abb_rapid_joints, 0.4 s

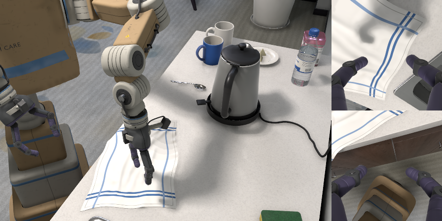R joints 124 -7 -114 116 -43 -13 -85, 347 60 1007, 37 39 -84, 50 -85 -17, 59, tips 0 -38 146, 0 37 147. L joints 107 28 -111 75 -72 9 -37, 519 282 978, 19 -2 -98, 98 9 19, 59, tips 0 38 146, 0 -37 146. Torso joints 521. Camera 1088 138 1690, -71 26 -65, 36 93 -2
T_ROB_R: MoveAbsJ [124.3,-7.1,-113.7,115.9,-43.4,-13.3,-85.3], vmax, fine, tool0;
T_ROB_R: g_MoveTo 58.9;
T_ROB_R: Set_thumb [0.0,-38.3,145.9];
T_ROB_R: Set_index [0.0,37.2,146.5];
T_ROB_L: MoveAbsJ [107.0,28.1,-110.7,75.4,-72.4,9.3,-37.1], vmax, fine, tool0;
T_ROB_L: g_MoveTo 58.5;
T_ROB_L: Set_thumb [0.0,37.9,145.7];
T_ROB_L: Set_index [0.0,-37.2,146.4];
Set_torso [521.3];

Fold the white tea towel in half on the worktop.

T_ROB_R: MoveAbsJ [117.4,-7.9,-118.8,113.1,-32.1,-28.2,-105.7], vmax, fine, tool0;
T_ROB_R: g_MoveTo 59.3;
T_ROB_R: Set_thumb [0.0,-38.5,145.9];
T_ROB_R: Set_index [0.0,37.5,146.6];
T_ROB_L: MoveAbsJ [112.2,28.2,-120.9,79.9,-72.6,11.3,-46.5], vmax, fine, tool0;
T_ROB_L: g_MoveTo 59.3;
T_ROB_L: Set_thumb [0.0,37.9,145.8];
